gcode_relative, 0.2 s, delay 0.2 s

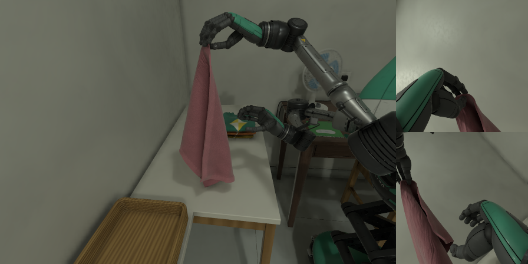R 604 -74 246, 90 44 7, 33 -77 55, 54, tips 15 13 124, 21 82 126, 4 82 125, -12 81 122, -27 83 109. L 714 -11 499, 85 18 -50, -49 -10 -86, 1, tips 14 -47 120, 22 -63 126, 4 -63 125, -13 -57 122, -27 -59 110. Base. Camera 631 561 553, 20 -85 -48, -98 -18 -9

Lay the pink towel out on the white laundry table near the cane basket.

T1 G91 G1 X20.0 Y9.2 Z4.0 A1.2 B2.3 C-2.6 S41.5
T1 M100 (thumb) 0.3 0.9 0.0
T1 M100 (index) 0.0 -1.5 0.0
T1 M100 (middle) 0.0 -1.6 0.0
T1 M100 (ring) 0.0 -2.0 0.0
T1 M100 (little) 0.0 -1.3 0.0
T2 G91 G1 X0.0 Y0.0 Z0.0 A0.0 B0.0 C0.0 S0.0
